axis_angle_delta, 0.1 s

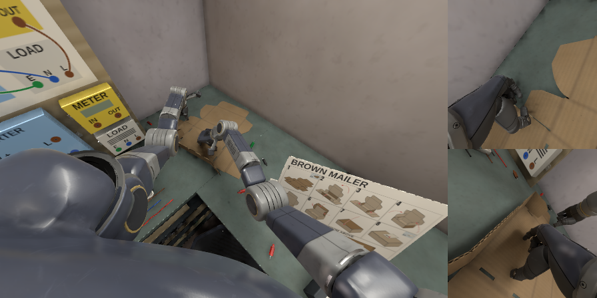R 499 266 17, 14 -1 -99, 7 100 0, 51, tips 13 3 125, 15 94 126, 6 44 73, -10 40 65, -21 40 58. L 651 478 17, -11 -11 -99, -69 -71 16, 10, tips 18 -29 106, 18 -64 107, 7 -43 74, -10 -40 66, -21 -39 59. Base. Head 20 55. Camera 99 27 665, 53 20 -82, 35 -94 0

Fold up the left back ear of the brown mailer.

right position: -0.2 -0.5 -1.5; rotation: 0.09 0.98 0.20 0.6; gripper: 5.4; thumb: 0.2 -0.4 0.0; index: 0.0 0.1 0.0; middle: 0.0 0.0 0.0; ring: 0.0 0.0 0.0; little: 0.0 0.0 -0.1
left position: 0.0 0.1 -0.1; rotation: 0.44 -0.66 -0.61 0.2; gripper: 1.0; thumb: 0.0 0.0 0.0; index: 0.0 0.1 0.0; middle: 0.0 0.0 0.0; ring: 0.0 0.0 0.0; little: 0.0 0.0 0.0
base: 0.0 0.0 0.0
